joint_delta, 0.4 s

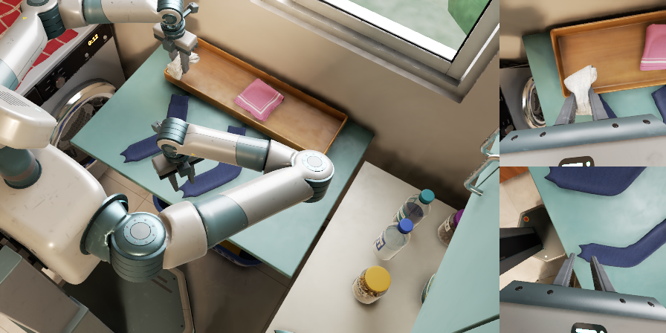R joints 75 31 -93 142 -107 95 -131, 359 -111 929, 1 -2 -100, 88 -48 2, 39. L joints 78 26 -80 85 76 -91 58, 688 130 948, 6 0 -100, 0 -100 0, 27. Torso joints 761. Base. Camera -98 -544 2205, 42 21 -88, 53 -85 5

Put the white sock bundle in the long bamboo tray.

R500500500500500500501500 L481432495328464557408499 B500500500
